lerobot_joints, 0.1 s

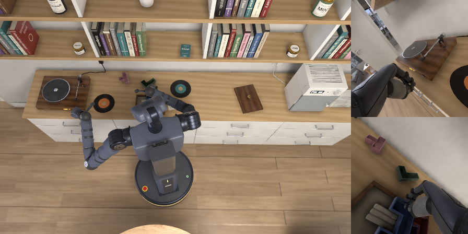R joints 34 12 -50 101 3 -100 65, 528 -54 57, -6 2 -100, 95 -30 -6, 0, tips 15 40 124, 24 53 126, 7 53 125, -10 43 56, -22 41 51. L joints -8 43 15 117 13 -76 54, 477 493 118, 24 5 -97, -69 -70 -21, 0, tips 15 -45 123, 24 -51 125, 6 -51 124, -10 -43 56, -22 -42 51. Torso joints 639. Base. Camera -514 47 1829, 41 -12 -91, -28 -96 0
{"right_j1.pos": 34.4, "right_j2.pos": 12.3, "right_j3.pos": -50.3, "right_j4.pos": 100.6, "right_j5.pos": 3.4, "right_j6.pos": -99.8, "right_j7.pos": 65.1, "right_grip.pos": 0, "right_thumb_x.pos": 15.1, "right_thumb_y.pos": 40.0, "right_thumb_z.pos": 124.2, "right_index_x.pos": 23.7, "right_index_y.pos": 53.3, "right_index_z.pos": 125.5, "right_middle_x.pos": 6.8, "right_middle_y.pos": 53.2, "right_middle_z.pos": 124.7, "right_ring_x.pos": -10.3, "right_ring_y.pos": 42.8, "right_ring_z.pos": 56.2, "right_little_x.pos": -21.9, "right_little_y.pos": 41.4, "right_little_z.pos": 50.8, "left_j1.pos": -7.9, "left_j2.pos": 42.6, "left_j3.pos": 15.1, "left_j4.pos": 117.5, "left_j5.pos": 13.1, "left_j6.pos": -75.6, "left_j7.pos": 53.7, "left_grip.pos": 0, "left_thumb_x.pos": 15.2, "left_thumb_y.pos": -45.3, "left_thumb_z.pos": 122.9, "left_index_x.pos": 24.3, "left_index_y.pos": -51.0, "left_index_z.pos": 124.9, "left_middle_x.pos": 5.8, "left_middle_y.pos": -51.1, "left_middle_z.pos": 123.8, "left_ring_x.pos": -10.4, "left_ring_y.pos": -43.2, "left_ring_z.pos": 55.8, "left_little_x.pos": -22.1, "left_little_y.pos": -42.0, "left_little_z.pos": 51.0, "t1.pos": 639.3, "forward.pos": 0.0, "left.pos": 0.0, "turn_left.pos": 0.0}

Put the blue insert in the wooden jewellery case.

{"right_j1.pos": 33.9, "right_j2.pos": 12.4, "right_j3.pos": -50.4, "right_j4.pos": 99.8, "right_j5.pos": 3.1, "right_j6.pos": -98.7, "right_j7.pos": 65.3, "right_grip.pos": 0, "right_thumb_x.pos": 16.2, "right_thumb_y.pos": 54.3, "right_thumb_z.pos": 118.7, "right_index_x.pos": 22.2, "right_index_y.pos": 46.9, "right_index_z.pos": 123.2, "right_middle_x.pos": 5.9, "right_middle_y.pos": 46.2, "right_middle_z.pos": 120.9, "right_ring_x.pos": -10.7, "right_ring_y.pos": 42.2, "right_ring_z.pos": 55.9, "right_little_x.pos": -21.5, "right_little_y.pos": 41.4, "right_little_z.pos": 50.7, "left_j1.pos": -7.9, "left_j2.pos": 42.5, "left_j3.pos": 15.1, "left_j4.pos": 117.5, "left_j5.pos": 13.1, "left_j6.pos": -75.6, "left_j7.pos": 53.7, "left_grip.pos": 0, "left_thumb_x.pos": 17.1, "left_thumb_y.pos": -57.6, "left_thumb_z.pos": 118.0, "left_index_x.pos": 21.3, "left_index_y.pos": -43.6, "left_index_z.pos": 121.9, "left_middle_x.pos": 5.4, "left_middle_y.pos": -46.4, "left_middle_z.pos": 121.3, "left_ring_x.pos": -10.7, "left_ring_y.pos": -42.8, "left_ring_z.pos": 55.4, "left_little_x.pos": -21.7, "left_little_y.pos": -42.0, "left_little_z.pos": 51.0, "t1.pos": 639.3, "forward.pos": 0.0, "left.pos": 0.0, "turn_left.pos": 0.0}
